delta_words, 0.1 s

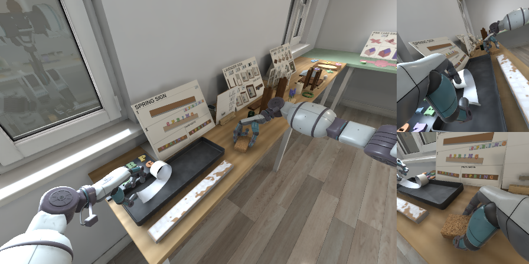R 217 606 718, -31 74 -60, -89 -1 46, 37, tips 21 18 153, 21 95 155, 9 56 78. L -237 565 406, 40 87 29, -32 43 -85, 24, tips 24 -27 134, 25 -90 135, 9 -54 93. Base. Camera 633, -2 60 80, 100 3 0

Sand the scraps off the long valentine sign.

R right 0 tipaway 0 close 16t500513499i501488499m500500500 L left 3 up 34 near 5 tipnear 2 ccw 5 open 1t500499500i500500500m500500500 B500500500
